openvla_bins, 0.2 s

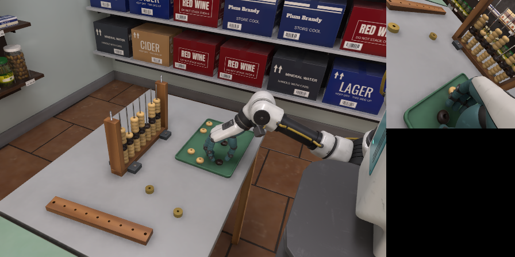R 87 94 965, -5 82 57, -100 -6 0, 31, tips 15 24 124, 21 70 125, 4 70 125, -12 70 122, -27 72 109. Base. Camera 650, 4 -82 -57

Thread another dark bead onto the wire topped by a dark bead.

128 134 132 128 128 128 83 128 128 128 128 128 128 128 128 128 128 128 128 128 128 128 128 128 128
